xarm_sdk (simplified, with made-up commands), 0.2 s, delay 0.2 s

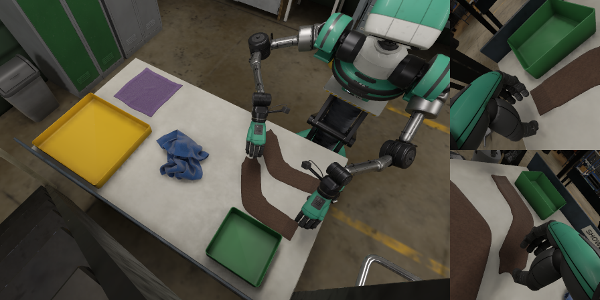R 559 -197 95, 5 3 -100, 85 53 6, 38, tips 15 20 124, 21 73 125, 4 73 125, -12 74 122, -28 76 109. L 686 94 101, -1 0 -100, -100 -3 1, 46, tips 15 -17 124, 21 -77 125, 4 -78 125, -12 -78 122, -27 -80 109. Base. Camera 1090 26 1044, -40 -30 -86, -62 79 1
right.set_servo_cartesian([559.3, -196.7, 95.0, 176.6, -0.2, 121.8])
right.set_gripper_position(338)
right.move_thumb(15.1, 20.2, 123.9)
right.move_index(21.0, 73.5, 125.1)
right.move_middle(4.1, 73.2, 125.1)
right.move_ring(-12.4, 74.3, 121.7)
right.move_little(-27.6, 76.3, 109.2)
left.set_servo_cartesian([686.1, 94.3, 100.6, 179.2, -0.2, -88.4])
left.set_gripper_position(406)
left.move_thumb(15.1, -16.5, 124.2)
left.move_index(21.0, -77.3, 125.0)
left.move_middle(4.2, -77.5, 125.3)
left.move_ring(-12.4, -77.9, 121.6)
left.move_little(-27.2, -79.6, 108.7)
base.move(0.0, 0.0, 0.0)

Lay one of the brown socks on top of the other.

right.set_servo_cartesian([571.4, -207.8, 88.4, 176.1, 0.1, 124.5])
right.set_gripper_position(340)
right.move_thumb(15.2, 19.8, 123.9)
right.move_index(21.0, 73.0, 125.3)
right.move_ring(-12.5, 74.2, 121.7)
right.move_little(-27.2, 76.7, 109.3)
left.set_servo_cartesian([709.5, 68.9, 91.6, 179.8, -0.4, -88.4])
left.set_gripper_position(410)
left.move_thumb(15.2, -16.0, 124.1)
left.move_middle(4.1, -77.7, 125.8)
left.move_ring(-12.5, -77.8, 121.6)
base.move(-0.1, -0.2, 0.0)
